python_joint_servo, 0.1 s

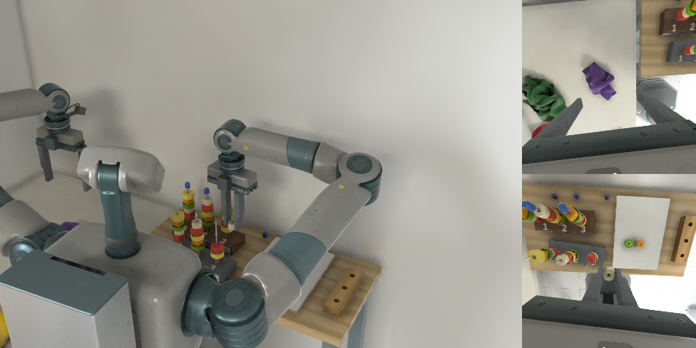R joints 106 20 -86 109 -72 94 -79, 496 -16 196, 0 -1 -100, -17 -99 1, 26. L joints -8 117 16 112 117 -86 27, 446 495 229, 0 0 -100, 0 -100 0, 128. Torso joints 610. Base. Camera -693 -616 1090, 80 35 -49, 40 -91 1
right.servo_j([1.857, 0.342, -1.501, 1.911, -1.263, 1.638, -1.387])
right.gripper.move(0.026)
left.servo_j([-0.138, 2.034, 0.272, 1.958, 2.037, -1.501, 0.468])
left.gripper.move(0.128)
torso.move(0.610)
base.move(0.000, 0.000, 0.000)

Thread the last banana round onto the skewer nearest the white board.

right.servo_j([1.885, 0.221, -1.479, 1.770, -1.243, 1.662, -1.398])
right.gripper.move(0.024)
left.servo_j([-0.138, 2.034, 0.273, 1.958, 2.038, -1.500, 0.468])
